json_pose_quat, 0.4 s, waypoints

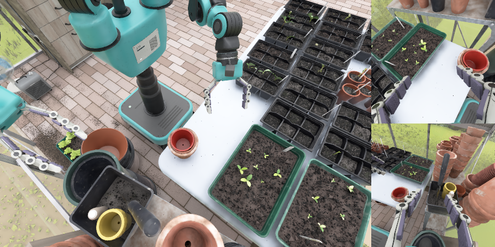R 462 -545 1153, 80 17 -58, 18 -98 -4, 63. L 645 -148 977, 43 -42 -80, -70 -72 0, 112. Camera 741 -488 1493, -30 36 -88, 79 61 -2
{"right": {"position": [0.462, -0.545, 1.153], "rotation": [0.058, -0.885, -0.074, -0.455], "gripper": 0.063}, "left": {"position": [0.645, -0.148, 0.977], "rotation": [0.121, 0.879, -0.356, 0.293], "gripper": 0.112}}

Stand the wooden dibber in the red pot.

{"right": {"position": [0.523, -0.609, 1.112], "rotation": [0.008, -0.942, -0.015, -0.337], "gripper": 0.048}, "left": {"position": [0.700, -0.050, 1.000], "rotation": [0.095, 0.904, -0.286, 0.304], "gripper": 0.115}}
